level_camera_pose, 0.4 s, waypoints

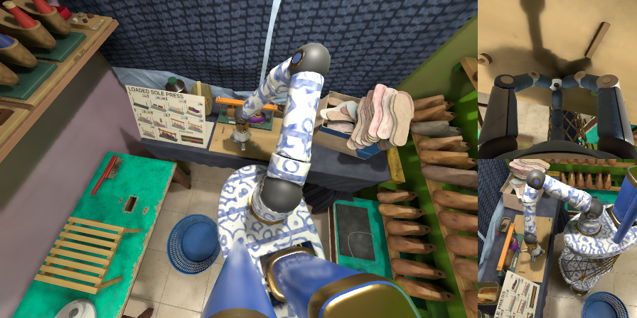R 16 800 452, 0 100 0, 93 0 -36, 18, tips 0 -18 132, 14 8 131, -15 8 132. Base. Head -15 66. Camera 1570, 0 91 41, 100 0 0
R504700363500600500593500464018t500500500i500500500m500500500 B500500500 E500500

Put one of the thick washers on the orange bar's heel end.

R485671381500600500593500464003t500503498i497498498m504498498
